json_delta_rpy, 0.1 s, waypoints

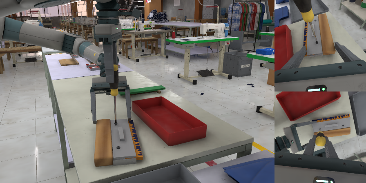R 552 -233 193, 0 0 -100, -48 -88 0, 31. L 551 -202 36, -15 -75 -64, -98 20 -1, 111. Base. Camera 384 -969 389, 31 90 -31, 94 -33 -2

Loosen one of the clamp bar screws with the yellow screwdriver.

{"right": {"position": {"x": -0.8, "y": -2.7, "z": -2.2}, "rotation": {"roll": 0.1, "pitch": 0.0, "yaw": 26.1}, "grip": 0.00}, "left": {"position": {"x": -0.7, "y": -0.5, "z": 0.2}, "rotation": {"roll": -0.1, "pitch": 0.6, "yaw": -0.4}, "grip": 0.83}, "base": {"forward": 0.3, "left": 0.4, "turn_left": 0.0}}
